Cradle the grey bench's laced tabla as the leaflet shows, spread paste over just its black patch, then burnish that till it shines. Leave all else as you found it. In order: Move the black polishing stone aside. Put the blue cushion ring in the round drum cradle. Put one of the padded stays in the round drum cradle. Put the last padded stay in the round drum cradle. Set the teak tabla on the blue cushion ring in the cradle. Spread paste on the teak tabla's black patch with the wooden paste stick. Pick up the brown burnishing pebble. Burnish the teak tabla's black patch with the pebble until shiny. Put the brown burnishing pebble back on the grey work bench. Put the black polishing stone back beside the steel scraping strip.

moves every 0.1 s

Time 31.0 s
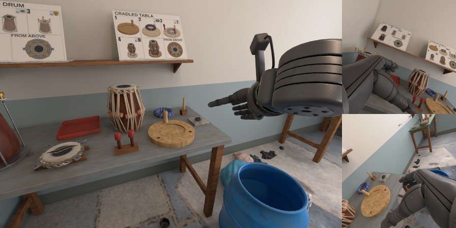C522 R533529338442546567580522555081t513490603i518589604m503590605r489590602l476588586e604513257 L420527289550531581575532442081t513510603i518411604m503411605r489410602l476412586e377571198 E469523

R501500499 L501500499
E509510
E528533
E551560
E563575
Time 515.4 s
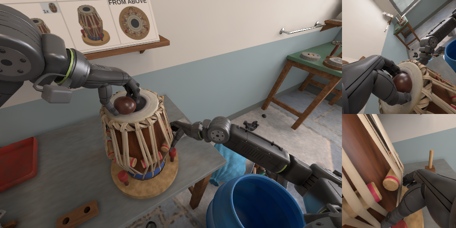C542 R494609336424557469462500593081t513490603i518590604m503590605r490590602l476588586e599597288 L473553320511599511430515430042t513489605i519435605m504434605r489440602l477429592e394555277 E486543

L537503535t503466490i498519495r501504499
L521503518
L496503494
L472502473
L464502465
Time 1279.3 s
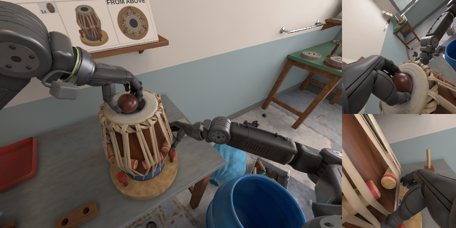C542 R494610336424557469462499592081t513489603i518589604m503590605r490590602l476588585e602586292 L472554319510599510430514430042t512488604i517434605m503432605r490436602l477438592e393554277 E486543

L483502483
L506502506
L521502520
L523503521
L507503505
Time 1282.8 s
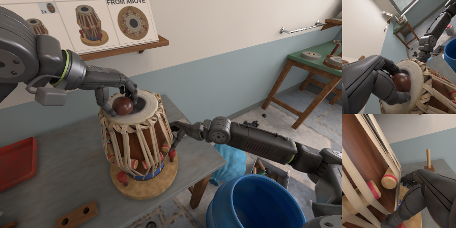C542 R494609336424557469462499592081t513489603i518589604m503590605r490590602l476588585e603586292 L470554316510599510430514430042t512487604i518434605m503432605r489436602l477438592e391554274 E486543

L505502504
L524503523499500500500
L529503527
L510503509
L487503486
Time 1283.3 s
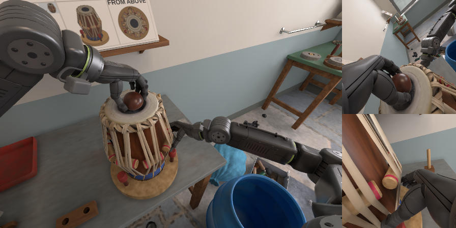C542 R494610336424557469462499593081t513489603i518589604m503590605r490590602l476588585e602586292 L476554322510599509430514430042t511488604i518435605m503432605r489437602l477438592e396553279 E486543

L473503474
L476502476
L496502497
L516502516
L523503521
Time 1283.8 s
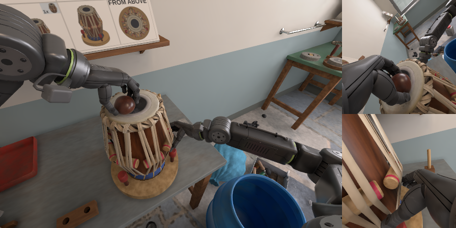C542 R494609336424557469462499593081t513489603i518590604m503590605r490590602l476588585e603586293 L473554319510599510430514430042t511488604i518435605m503432605r489437602l477438592e393554276 E486543

L515503512t503467490
L494503492
L479502479
hold
L495502495
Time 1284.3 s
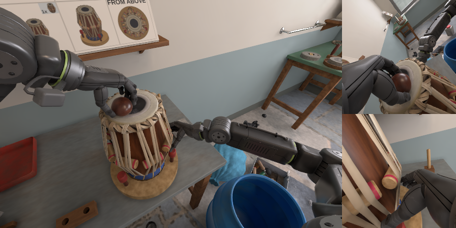C542 R494609336424557469462499592081t513489603i518589604m503590605r490590602l476588585e603586293 L470554316510599510430514430042t512488604i518435605m503432605r489437602l477438592e391555274 E486543

L515502514
L525503524
L515503513
L495503494
L476502476
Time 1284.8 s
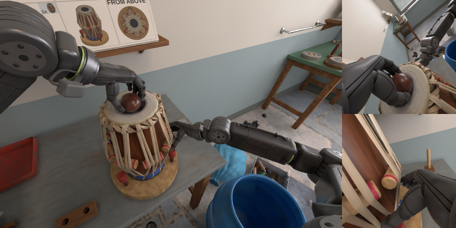C542 R494610336424557469462499592081t513489603i518589604m503590605r490590602l476588585e602586292 L474554320510599510430514430042t512488604i518435605m503432605r489437602l477438592e394554278 E486543

L472502471
L489502489
L512502512
L526502526
L524503522
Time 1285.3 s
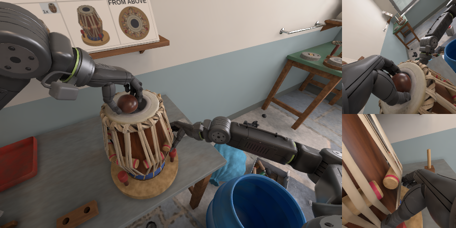C542 R494609336424557469462499593081t513489603i518590604m503590605r490590602l476588585e603586293 L473554319510599509430514430042t512488604i518435605m503432605r489437602l477438592e394554277 E486543

L503503501
L483503482
L478502477
L486502485
L506502506
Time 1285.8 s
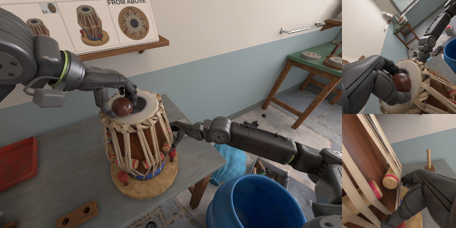C542 R494609336424557469462499592081t513489603i518589604m503590605r490590602l476588585e603586293 L471554316510599510430514430042t512488604i518435605m503432605r489437602l477438592e391555274 E486543

L520503520
L518503517
L504503503
L485502484t503467490
L475503475
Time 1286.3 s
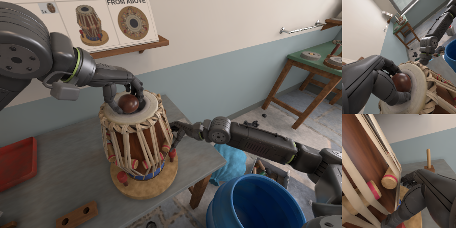C542 R494610336424557469462499592081t513489603i518589604m503590605r490590602l476588585e602586292 L473554318510599510430514430042t513488604i518435605m503432605r489437602l477438592e393554277 E486543

L485502485
L504502504
L524502523
L529503527
L510502508
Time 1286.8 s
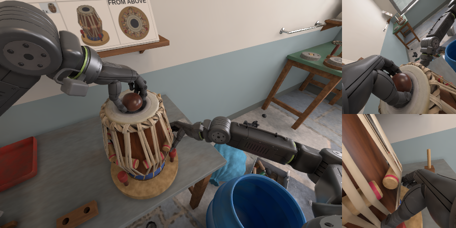C542 R494609336424557469462499593081t513489603i518590604m503590605r490590602l476588585e603586293 L477554322510599509430513430042t514488604i518435605m503432605r490438602l477438592e396554279 E486543

L487503485
L474503473
L476502476
L496502497
L516502516t500468490i498518496m501512497r502506499
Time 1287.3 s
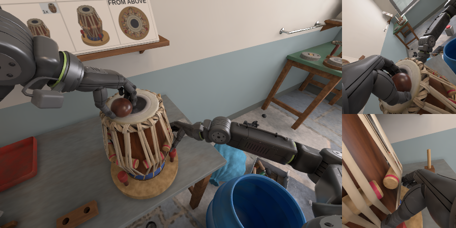C542 R494609336424557469462499593081t513489603i518590604m503590605r490590602l476588585e603586293 L471554317510599510430514430042t514488604i518435605m503432605r490437602l477438592e391555274 E486543

L522503522
L515503513
L494503492
L479503478
L482502481
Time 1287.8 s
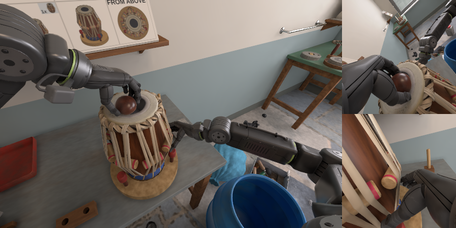C542 R494609336424557469462499592081t513489603i518589604m503590605r490590602l476588585e602586292 L472554317510599510430514430042t513488604i516435605m503432605r490437602l477438592e392554276 E486543

L495502495
L515502515
L525503524
L514503513
L495503494
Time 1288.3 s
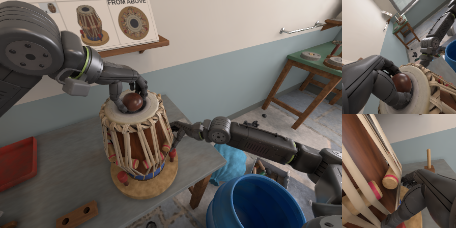C542 R494610336424557469462499593081t513489603i518589604m503590605r490590602l476588585e603586292 L476554321510599509430513430042t513488604i516435605m503433605r490437602l477438592e396554279 E486543

L476503476t500466490i500516497r501505499
L472503471
L489502489
L512502512
L526502526
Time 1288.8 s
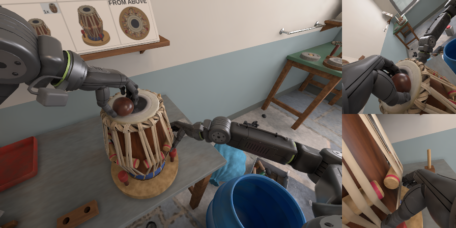C542 R494609336424557469462499593081t513489603i518590604m503590605r490590602l476588585e603586293 L473554318510599510430514430042t512488604i517435605m503432605r490437602l477438592e392555275 E486543

L524503522
L503503501
L483503482
L478503477
L486502485
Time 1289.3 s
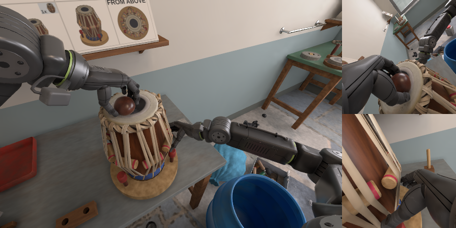C542 R494609336424557469462499592081t513489603i518589604m503590605r490590602l476588585e603586293 L471554316510599510430514430042t511487604i517434605m503432605r490436602l477438592e392554275 E486543

L506502506t502468491i499518497r501506499
L520503520
L518503517
L507503505
L499503498t503466490i499516496m500511498
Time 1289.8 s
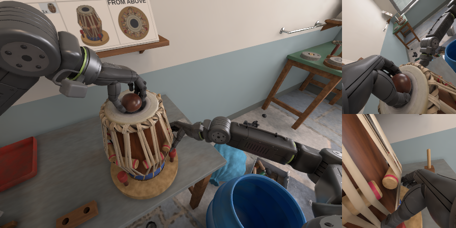C542 R494609336424557469462499592081t513489603i518589604m503590605r490590602l476588585e603586293 L475554321510599509430514430042t511488604i517435605m503432605r490437602l477438592e395554279 E486543

hold
hold
L499501498e496496497
L499500498t503474494i500513498m500509498r501504499e496493496
Lt501491499i500504499m500503499r500502500e496493496
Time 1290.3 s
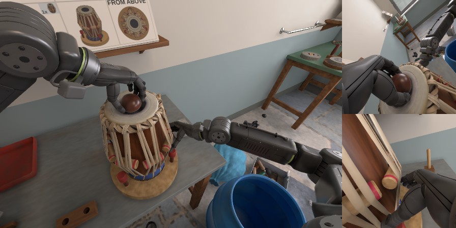C542 R494610336424557469462499592081t513489603i518589604m503590605r490590602l476588585e603586292 L475554320510599510430514430042t512488604i517435605m503432605r490436602l477438592e394553278 E486543

L499500498t500501500i500499500m500499500r500499500l500499500
Lt499501500m500499500r500498500l500498500
Lt499502500i500499500m500499500r500498500l500497500
Lt499502500i500498500m500498500r500498500l500497500
Lt500506500i500495500m500495500r500493500l500493500
Lt501506500i500493500m501493500r500492500l501492500
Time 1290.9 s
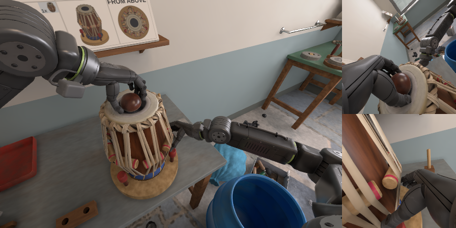C542 R494609336424557469462499592081t513489603i518589604m503590605r490590602l476588585e603586292 L475553320510599509430514430052t511493604i517430605m503427605r490430602l477432592e394551277 E486543

Lt501504500i500495500m501496500r500494500
Lt501501500i500499500m501500500
Lm500503500
Lt501499500
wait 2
L500498500
L499497502e499496499
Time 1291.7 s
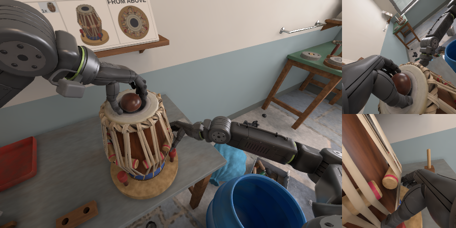C542 R494609336424557469462499592081t513489603i518589604m503590605r490590602l476588585e603586292 L475553320510599509430514430055t513495604i517427605m503427605r490426602l478427592e394551277 E486543

Le498494498
hold
hold
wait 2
Lt500494500i500505500m500505500r500505500l499505500
hold
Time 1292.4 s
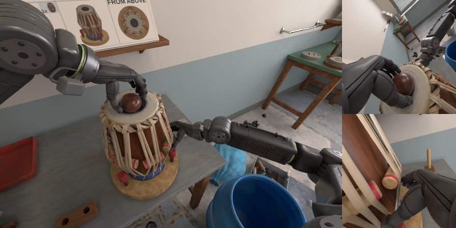C542 R494609336424557469462499592081t513489603i518589604m503590605r490590602l476588585e603586292 L475553321510599509430514430054t513494604i517428605m503427605r490427602l478428592e393550276 E486543

Lt500494500i500505500m500505500l499505500
Lt500499500i500505500m500505500r500505500l500505500
Li500505500m500501500r500505500l500505500
Lt500499500i501500500r500506500l500503500
Lt500486499i500505500m500503500
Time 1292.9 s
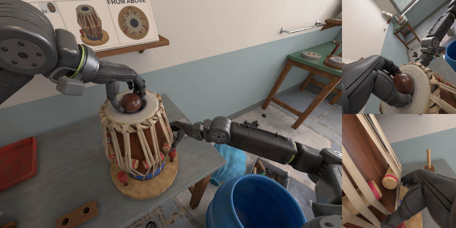C542 R494609336424557469462499592081t513489603i518589604m503590605r490590602l476588585e603586292 L475553321510599509430514430047t513492604i517434605m503432605r490435602l477436592e393550276 E486543

Lt502473495i500511498m500506498
Lt503465491i499517497m500509498
Lt502468491m500510497
Lt502467490i499520496m501513497r500505499l500502500
Lr500506499
Lt501471492i500518496m501512497r500505499
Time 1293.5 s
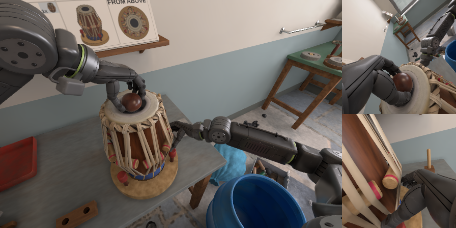C542 R494609336424557469462499592081t513489603i518589604m503590605r490590602l476588585e603586292 L475553321510599509430514430042t513487604i517433605m503432605r489438602l477438592e393550277 E486543

Lt501477495i500514497m500510498
hold
hold
L500501499501501500500t500476495
hold
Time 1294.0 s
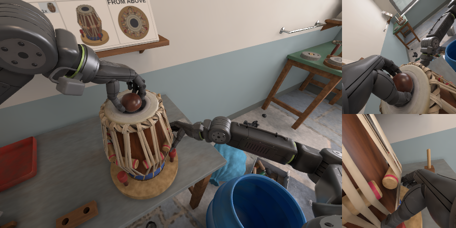C542 R494609336424557469462499592081t513489603i518589604m503590605r490590602l476588585e603586292 L475553321510599510430514430043t513488605i518434605m503432605r489439602l477438592e393550277 E486543

L500502499
Lt501472493i499515498
L493502491t501469491i499517497m501511498
L480502478t501466490i500518497r501504499
L480502478t501467490i500519496m501512497
L494502492i500520496m501513497
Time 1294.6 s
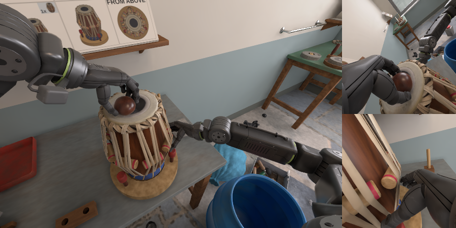C542 R494609336424557469462499592081t513489603i518589604m503590605r490590602l476588585e603586292 L471553316510599511429515431042t514487604i518433605m503432605r489438602l477438592e389551272 E486543

L514502512
L529502528
L523503522
L500503499
L479502478
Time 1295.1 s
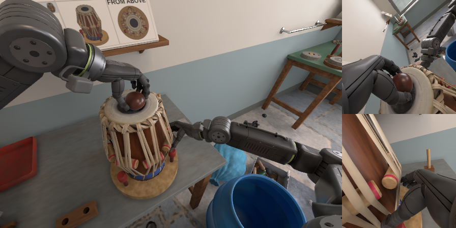C542 R494609336424557469462500593081t513489603i518589604m503590605r490590602l476588585e602586292 L477553322510599510429514431042t513488604i518434605m504432605r490438602l477438592e394550278 E486543

L471502471
L484502483
L507502506
L521502520
L521503520
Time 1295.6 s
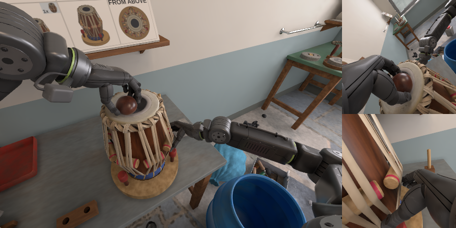C542 R494609336424557469462499593081t513489603i518590604m503590605r490590602l476588585e603586293 L474553319510599510429514431042t513488604i518435605m504433605r490439602l477438592e393551276 E486543

L505503504
L485502484
L478502477
L486503485
L504503504
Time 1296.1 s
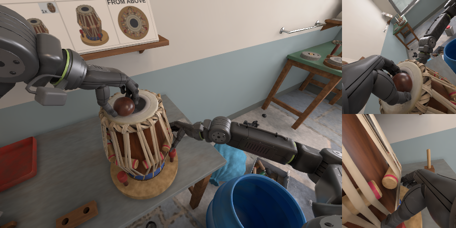C542 R494609336424557469462499592081t513489603i518589604m503590605r490590602l476588585e603586293 L471553316510599511429515431042t513488604i518434605m504432605r490438602l477438592e390551273 E486543

L522502522
L522502521
L507502505
L486502485
L471502470
